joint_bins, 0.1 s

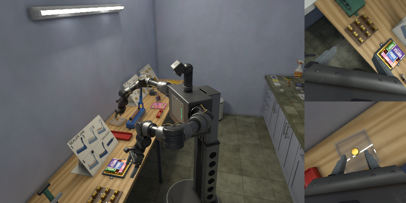R joints 97 71 -120 89 -57 -26 -19, 507 -661 83, 29 -40 -87, -82 -58 -1, 54. L joints 109 42 -111 121 -71 -20 -11, 558 278 205, 48 2 -88, 3 -100 -1, 109. Torso joints 760. Base. Camera 658 1259 1076, -24 -88 -41, -96 29 -6

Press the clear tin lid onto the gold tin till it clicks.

123 126 127 122 135 130 124 98 128 128 128 128 128 128 128 253 128 128 128 128
